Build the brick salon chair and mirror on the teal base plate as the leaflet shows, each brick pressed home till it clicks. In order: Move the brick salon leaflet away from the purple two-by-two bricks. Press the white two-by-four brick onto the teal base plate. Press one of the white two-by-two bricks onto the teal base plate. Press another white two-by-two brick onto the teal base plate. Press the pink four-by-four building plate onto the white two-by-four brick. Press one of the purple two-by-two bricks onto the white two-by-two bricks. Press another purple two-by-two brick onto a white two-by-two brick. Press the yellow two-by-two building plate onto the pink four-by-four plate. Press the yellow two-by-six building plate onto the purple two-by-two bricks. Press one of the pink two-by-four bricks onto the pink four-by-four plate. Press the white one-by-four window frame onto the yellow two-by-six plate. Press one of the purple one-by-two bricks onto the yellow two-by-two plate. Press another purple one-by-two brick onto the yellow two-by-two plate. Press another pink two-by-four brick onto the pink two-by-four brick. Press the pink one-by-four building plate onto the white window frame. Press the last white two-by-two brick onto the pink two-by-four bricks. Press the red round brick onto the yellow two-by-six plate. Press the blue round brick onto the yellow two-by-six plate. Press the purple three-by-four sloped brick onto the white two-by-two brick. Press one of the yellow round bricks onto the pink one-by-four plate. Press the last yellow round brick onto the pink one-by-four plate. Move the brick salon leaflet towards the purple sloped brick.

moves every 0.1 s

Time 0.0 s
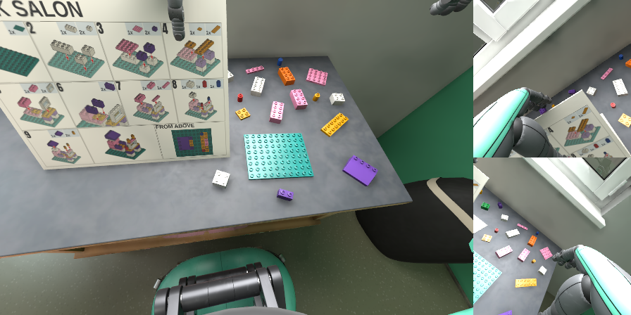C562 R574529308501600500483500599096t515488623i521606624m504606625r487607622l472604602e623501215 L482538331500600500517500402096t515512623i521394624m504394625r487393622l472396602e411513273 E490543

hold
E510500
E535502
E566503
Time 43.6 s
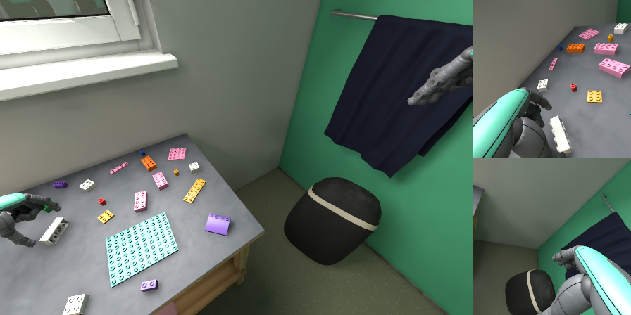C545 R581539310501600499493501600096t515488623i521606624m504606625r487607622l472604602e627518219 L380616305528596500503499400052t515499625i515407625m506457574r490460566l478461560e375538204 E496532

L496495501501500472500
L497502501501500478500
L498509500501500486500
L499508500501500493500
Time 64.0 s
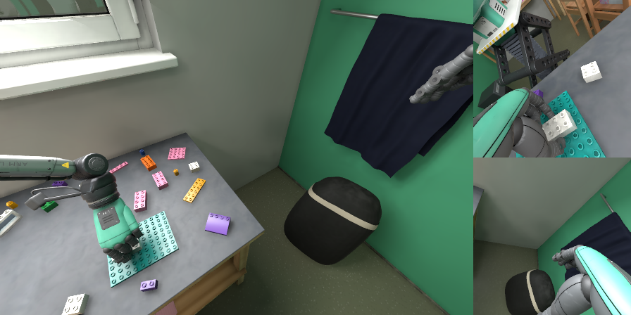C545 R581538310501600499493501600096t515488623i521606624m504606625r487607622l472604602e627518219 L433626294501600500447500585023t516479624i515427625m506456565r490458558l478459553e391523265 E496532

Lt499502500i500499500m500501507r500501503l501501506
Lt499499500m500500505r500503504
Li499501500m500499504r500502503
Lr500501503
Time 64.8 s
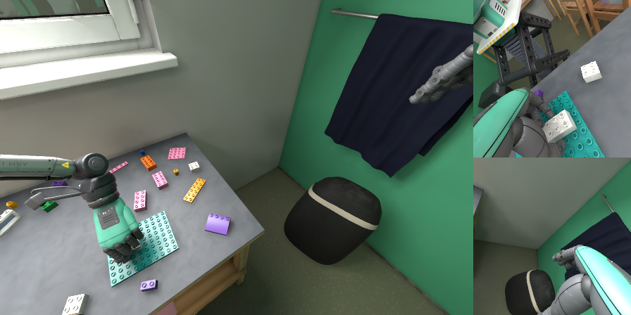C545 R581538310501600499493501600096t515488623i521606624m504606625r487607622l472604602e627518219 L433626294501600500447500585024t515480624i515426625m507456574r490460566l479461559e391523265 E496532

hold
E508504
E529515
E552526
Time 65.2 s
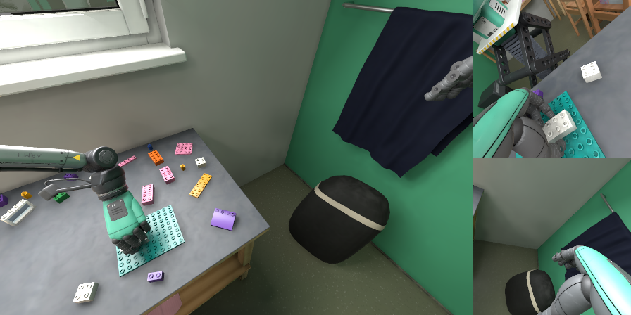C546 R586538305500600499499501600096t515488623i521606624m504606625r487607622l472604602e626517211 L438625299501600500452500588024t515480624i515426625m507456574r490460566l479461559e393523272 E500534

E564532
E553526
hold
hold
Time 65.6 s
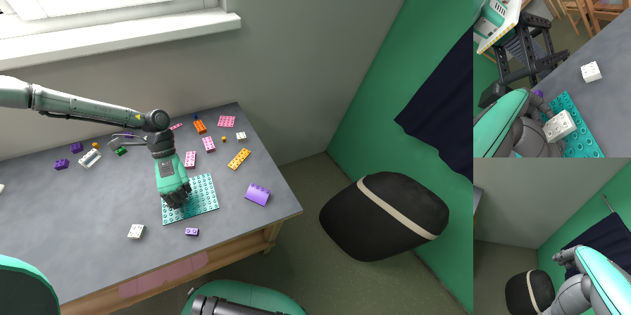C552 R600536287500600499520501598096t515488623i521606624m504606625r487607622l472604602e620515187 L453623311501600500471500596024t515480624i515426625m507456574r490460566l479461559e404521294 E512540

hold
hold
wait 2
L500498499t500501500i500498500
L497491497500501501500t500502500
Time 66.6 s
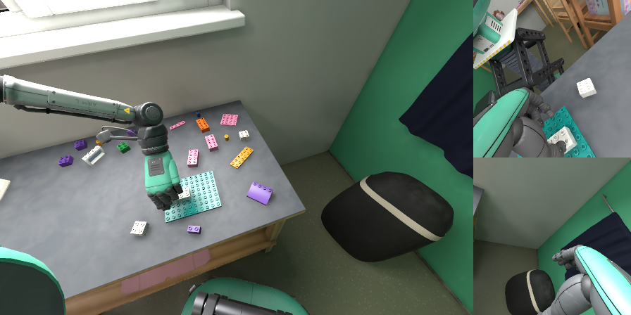C552 R600536287500600499520501598096t515488623i521606624m504606625r487607622l472604602e620515186 L449616307501600500480500598027t515482624i515425625m507456574r490460566l479461559e398517288 E512540

L469486469499515500500e471501469
L469490469499514500500e473505468
L472495471499513500500e476508469
L480504478499510501500e484511480
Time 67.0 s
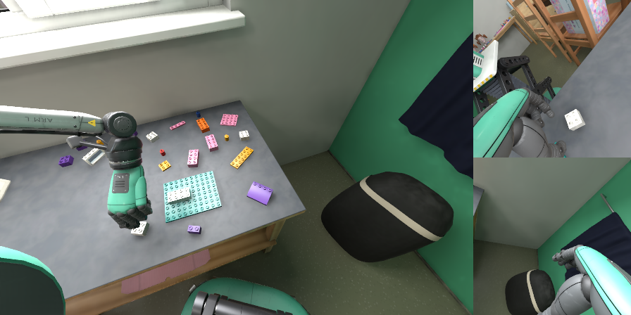C552 R600536287500600499520501598096t515488623i521606624m504606625r487607622l472604602e620515186 L435611292502600499503501600027t515482624i515425625m507456574r490460566l479461559e385519274 E512540

L488510486499506501500e493508492
L494508493499503501500
L498503498
hold
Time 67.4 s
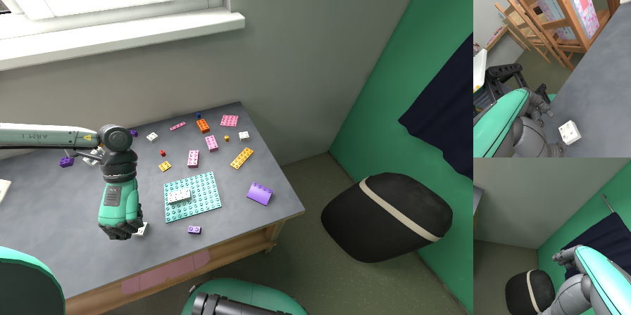C552 R600537287500600499521501598096t515488623i521606624m504606625r487607622l472604602e620515186 L432615289501600499509501600027t515482624i515425625m507456574r490460566l479461559e384522272 E512540

hold
L499508500
L498516500501500500500
L499521500
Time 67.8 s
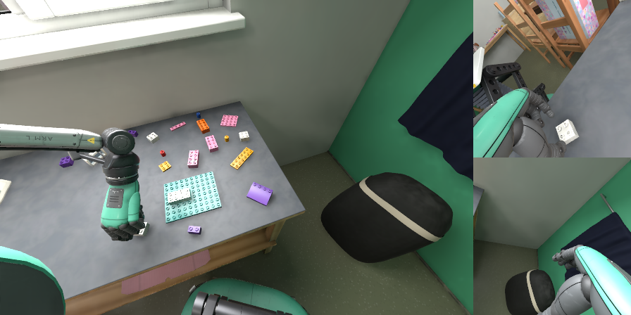C552 R600537287500600499521501598096t515488623i521606624m504606625r487607622l472604602e620515186 L432618289500600499509501600027t515482624i515425625m507456574r490460566l479461559e385522274 E512540

L500523500
L500520499
L499514499
L500507500
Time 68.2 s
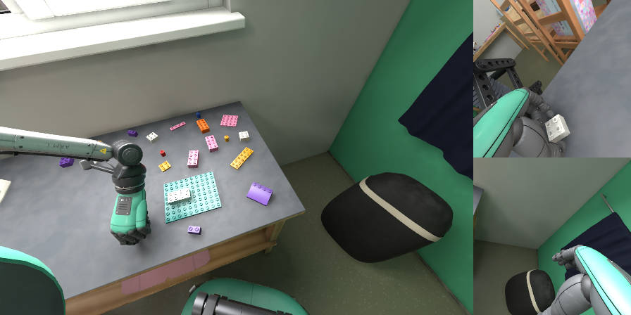C552 R600537287500600499521501598096t515488623i521606624m504606625r487607622l472604602e620515186 L431627289500600499509501600027t515482624i515425625m507456574r490460566l479461559e388523279 E512540

hold
L500502500t500501501
hold
Lt499501501
L499498500
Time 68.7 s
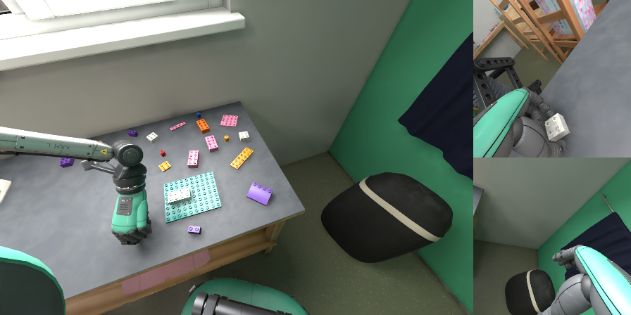C552 R600537287500600499521501598096t515488623i521606624m504606625r487607622l472604602e620515186 L431627289500600500509500600026t516481624i515424625m507456574r490460566l479461559e388523279 E512540

L499494500
L500494499
hold
hold
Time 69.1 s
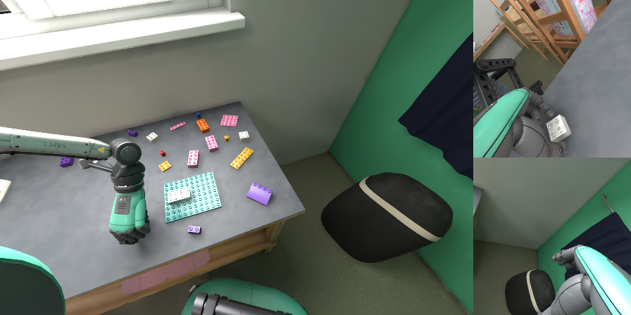C552 R600537287500600499521501598096t515488623i521606624m504606625r487607622l472604602e620515186 L431625289500600499509500600027t515482625i515424625m507456574r490460566l479461559e387522278 E512540

L500499500t500496499i500502500
Lt500490499i500508500
Lt500487500i500511500
Li500511500
Lt500498499i500503499r500500499
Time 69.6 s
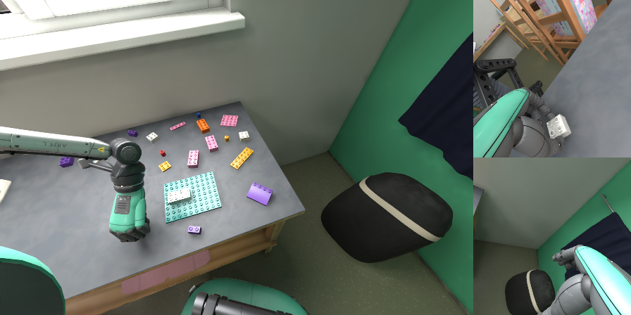C552 R600537287500600499521501598096t515488623i521606624m504606625r487607622l472604602e620515186 L432625289500600499509501600016t515474625i515431626m507456574r490460566l479461559e387522278 E512540

Lt501492497i501508497m500500497r500500497l500499498
Lt501486495i502513495l501500497
Lt502486496m500500497r500500497l501499497
Lt501485497i502514497m500500497r500500497l501499497
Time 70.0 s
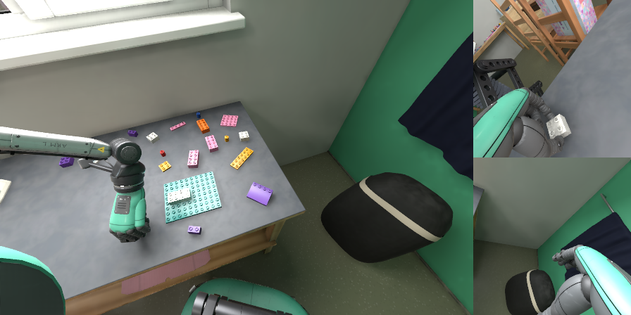C552 R600537287500600499521501598096t515488623i521606624m504606625r487607622l472604602e620515186 L432625289500600499509501600015t515473624i515432624m507456571r490460563l479461557e387522278 E512540

Lm500500497
Lm500500497r500500497l500500498
Lt501486496m500500497l500500498
Lm500500497r500500497l500500498
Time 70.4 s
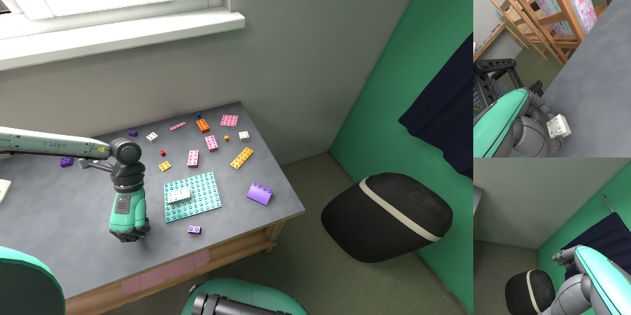C552 R600537287500600499521501598096t515488623i521606624m504606625r487607622l472604602e620515186 L432625289500600499509501600014t515473624i515432625m507456567r491460560l479460554e387522278 E512540

L501498500500499500500
L505490503500498500500i502515496m500500497r499499498l500499498
L512481506500497500500
L525478513501494500500
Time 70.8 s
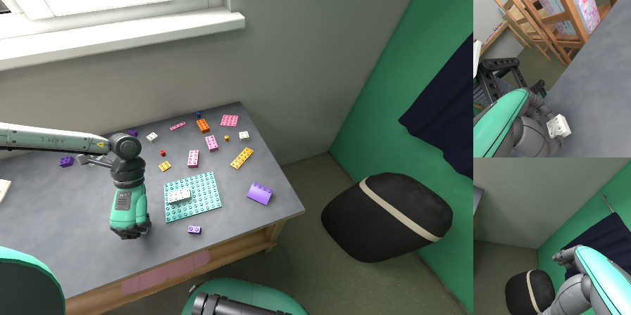C552 R600537287500600499521501598096t515488623i521606624m504606625r487607622l472604602e620515186 L433622290501600499507501600014t515473624i515432625m507456564r490459558l479459552e388521278 E512540

L538480519501491500500m500499499r500499499l500499499
L546484522500489500500
L549487523499488500500
L550488524500488500500r500499499
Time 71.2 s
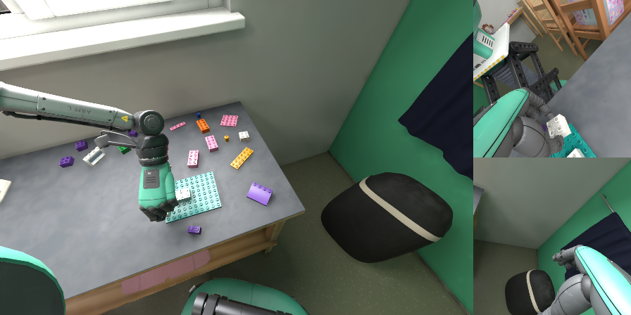C552 R600537287500600499521501598096t515488623i521606624m504606625r487607622l472604602e620515186 L452613299500600499491500600015t515473624i515432625m507455563r490458557l478458551e399516289 E512540

L550490524501488499500e532498524
L548500523500488499500e530505523
L542511520500489499500e530511521
L527520513501493499500e523512516
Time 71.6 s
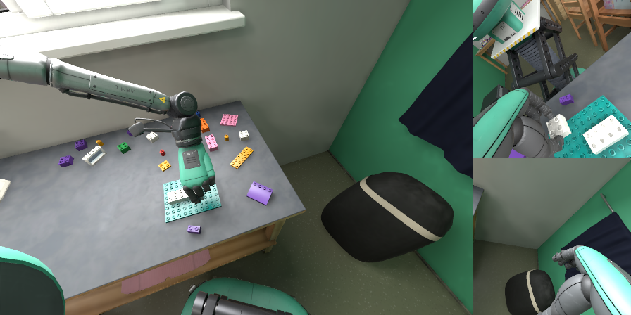C552 R600536287500600499521501598096t515488623i521606624m504606625r487607622l472604602e620515186 L473612308500600499474501597015t515473624i515432625m507455563r490457556l478458551e413517299 E512540

L512524506501497499500e513514510
L502518502
hold
hold
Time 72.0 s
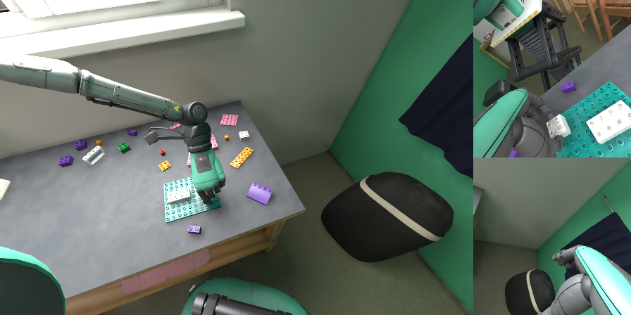C552 R600536287500600499521501598096t515488623i521606624m504606625r487607622l472604602e620515186 L476619310500600500472500596015t515473624i515432625m507455563r490457556l478458551e417521302 E512540

hold
L500501500
L500503499
L500504499
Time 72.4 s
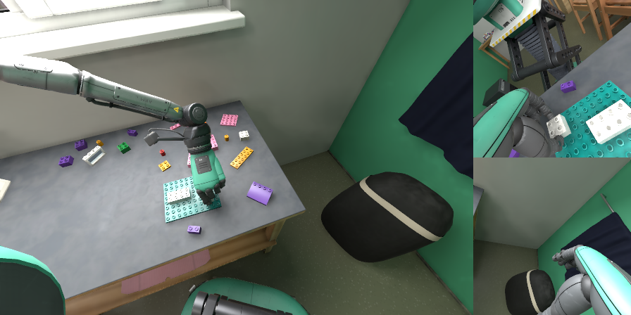C552 R600536287500600499521501598096t515488623i521606624m504606625r487607622l472604602e620515186 L476620310501600500472500596015t515473624i515432625m507455563r490457556l478458551e417521302 E512540

L500503500
L500503500
L500504499
hold
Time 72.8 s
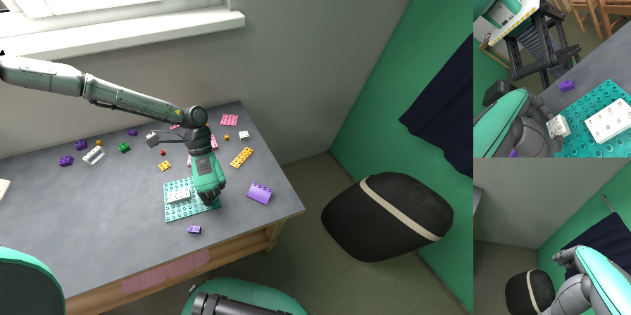C552 R600536287500600499521501598096t515488623i521606624m504606625r487607622l472604602e620515186 L476622310501600500472500596015t515473624i515432625m507455563r490457556l478458551e417522302 E512540

L500501500
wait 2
L500501500t502482495i503518495
L500502500t503470489i505530489m500500501r500500501l500500501
L500504500t504464485i506535484
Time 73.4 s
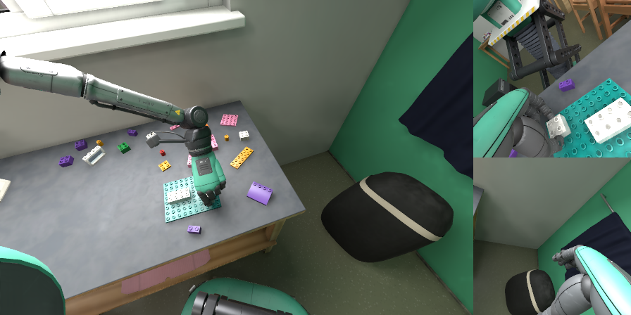C552 R600536287500600499521501598096t515488623i521606624m504606625r487607622l472604602e620515186 L476622310501600500472500596015t515473624i515432625m507455563r490457556l478458551e417522302 E512540

L500506500t504463484i506537483r500499500
L500508500m500500499
L499509500l500500499
L499510500
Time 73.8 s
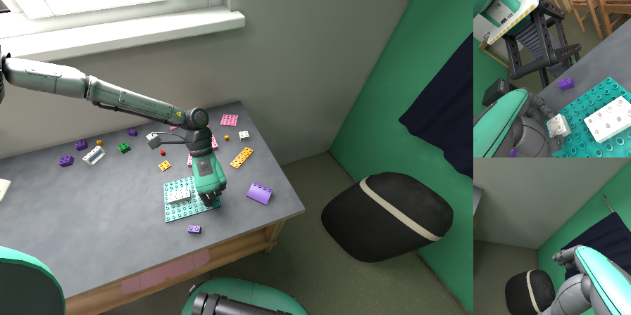C552 R600536287500600499521501598096t515488623i521606624m504606625r487607622l472604602e620515187 L476623310501600500472500596014t516472624i516433625m507455563r490457556l478458551e418523303 E512540

L499512499
hold
hold
L499507500
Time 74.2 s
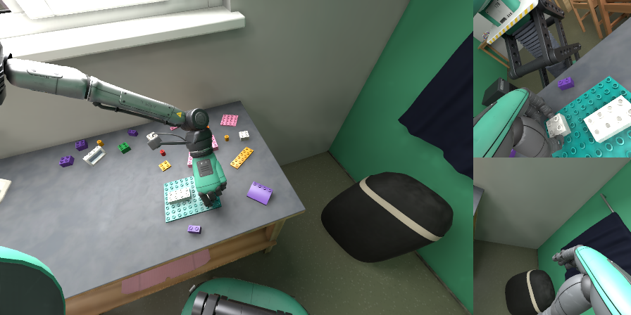C552 R600536287500600499521501598096t515488623i521606624m504606625r487607622l472604602e620515187 L476624311501600500472500596014t516472624i517433625m507455562r490457556l478458551e418523303 E512540

L499505500
L499503500
L499501500t503471489i503529489
Lt501490498i501510498
Lt500501500i499500500
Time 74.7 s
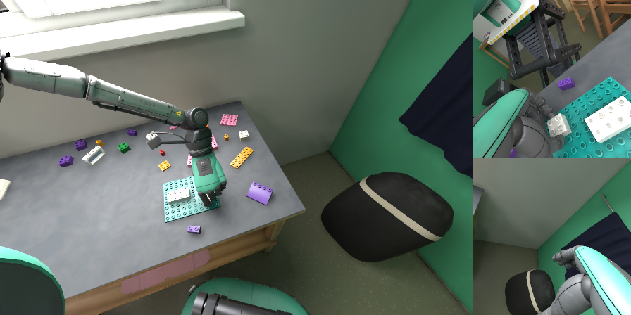C552 R600536287500600499520501598096t515488623i521606624m504606625r487607622l472604602e620515186 L476623310501600500471500596015t516473624i518432625m507455562r490457556l478458551e418522303 E512540

L499501499t499501500i499499500
Lt499501500i499499500
Lt500501500i500498500
Lt500505500i500496500m500501502r500501501l500501501
Lt500506500i499494500m500501506r500500503
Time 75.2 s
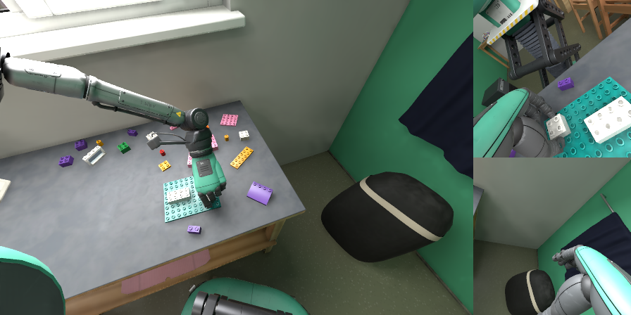C552 R600536287500600499521501598096t515488623i521606624m504606625r487607622l472604602e620515186 L476623310501600500472500596021t515477624i517428626m507456564r490457557l478459551e418522303 E512540

Lt500506500i499496500r500501504l501502505
Lm500500506r500501503l501501504
Lt499500500i499502500m499500506r500502506l501501506
Lt500499500
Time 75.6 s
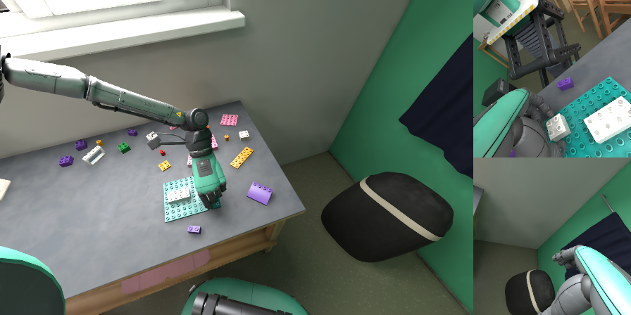C552 R600536287500600499521501598096t515488623i521606624m504606625r487607622l472604602e620515186 L476623310501600500472500596025t515481624i515426626m506456572r490459563l478461557e418522303 E512540

Lt500498500m500500503r500502503l501501504
Lr500500502
L500499500m500500501r500500502l500500501
hold
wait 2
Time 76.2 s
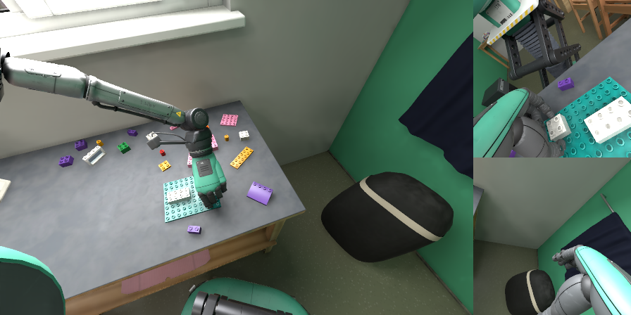C552 R600536287500600499521501598096t515488623i521606624m504606625r487607622l472604602e620515186 L476623310501600500472500596023t515480624i515427626m506456574r490459566l479461560e418522303 E512540

Le498505500
Le491512498
Le488516497
Le489516497
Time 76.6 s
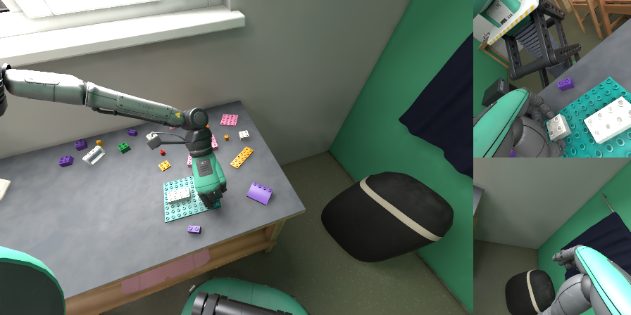C552 R600536287500600499520501598096t515488623i521606624m504606625r487607622l472604602e620515186 L476623310501600500472500596023t515480624i515427626m506456574r490459566l479461560e415526302 E512540

hold
hold
hold
L501489501500502500500t500502500i500498500
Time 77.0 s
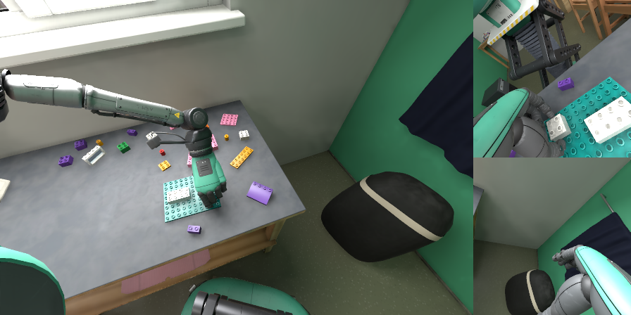C552 R600536287500600499521501598096t515488623i521606624m504606625r487607622l472604602e620515186 L476623310500600500472500596023t515480624i515427626m506456574r490459566l479461560e413528301 E512540

L501478503500506500500e507483501
L503476507500514500500t500502500i500498500
L505481512500523501500
L507486516500528501500
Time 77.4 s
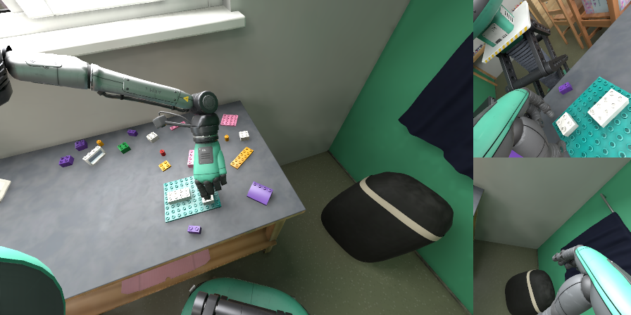C552 R600536287500600499521501598096t515488623i521606624m504606625r487607622l472604602e620515186 L478614314500600500498500600026t515482624i515424626m506456574r490459566l479461560e419522303 E512540

L509490518500529500500e523509510
L506493514500524500500e512519507
L502497507500512500500e504514503
hold
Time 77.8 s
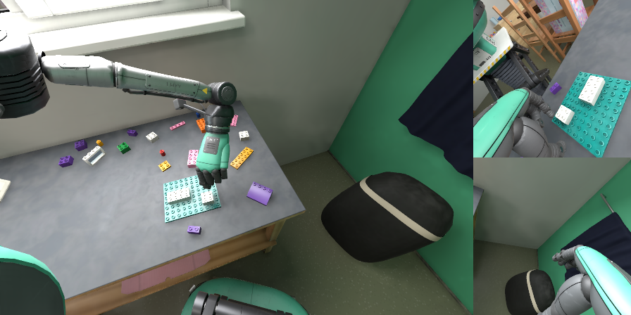C552 R600536287500600499521501598096t515488623i521606624m504606625r487607622l472604602e620515186 L480611319501600500525500597026t515482624i515424626m506456574r490459566l479461560e425527306 E512540

hold
hold
hold
hold
hold
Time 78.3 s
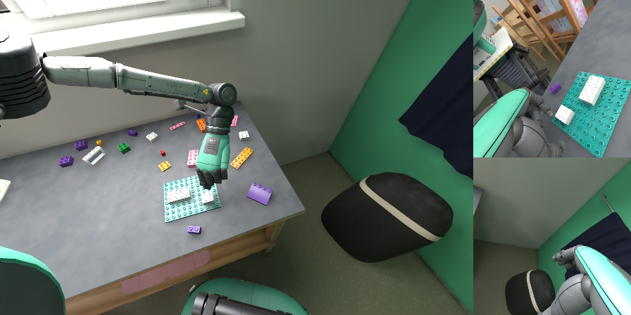C552 R600537287500600499520501598096t515488623i521606624m504606625r487607622l472604602e620515186 L480611319500600500524500597026t515482624i515424626m506456574r490459566l479461560e425527306 E512540

hold
hold
L500500500500501500500
hold
hold
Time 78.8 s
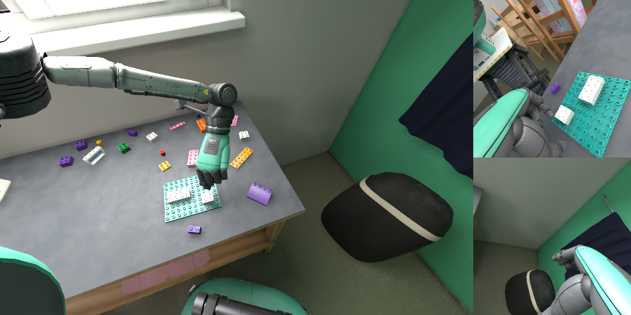C552 R600537287500600499521501598096t515488623i521606624m504606625r487607622l472604602e620515186 L480611319500600500525500597026t515482624i515424626m506456574r490459566l479461560e425527306 E512540

L501492504500496500500
L503485508500491500500
L507487515500483500500
L509493520500477500500
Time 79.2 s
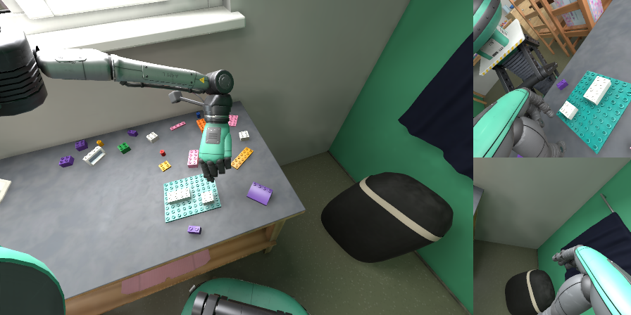C552 R600537287500600499521501598096t515488623i521606624m504606625r487607622l472604602e620515186 L482607324500600500507500600026t515482624i515424626m506456574r490459566l479461560e425526306 E512540

L510496523500474500500
L510498522501475500500
L506499514501484500500
hold
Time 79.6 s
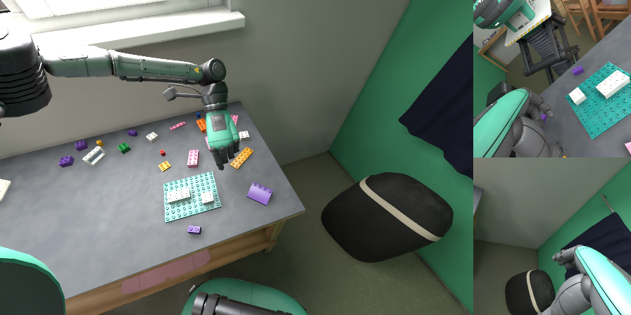C552 R600537287500600499521501598096t515488623i521606624m504606625r487607622l472604602e620515186 L485606331500600500478500598027t515482624i515424626m506456574r490459566l479461560e426527306 E512540

hold
hold
hold
B502499496
B509498484
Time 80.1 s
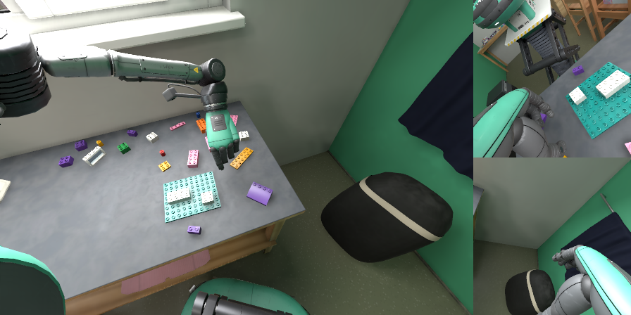C552 R600537287500600499521501598096t515488623i521606624m504606625r487607622l472604602e620515186 L485606331500600500478500598027t515482624i515424626m506456574r490459566l479461560e426527307 E512540

B518495468
B526493454
B531491446
B531491445
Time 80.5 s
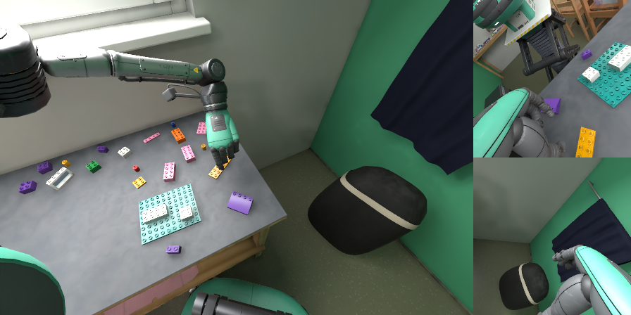C552 R600537287500600499521501598096t515488623i521606624m504606625r487607622l472604602e620515186 L485606331500600501478500598027t515482624i515424626m506456574r490459566l479461560e426527306 E512540

L500499500500499500500 B528491449
B522493459
B514496474
hold
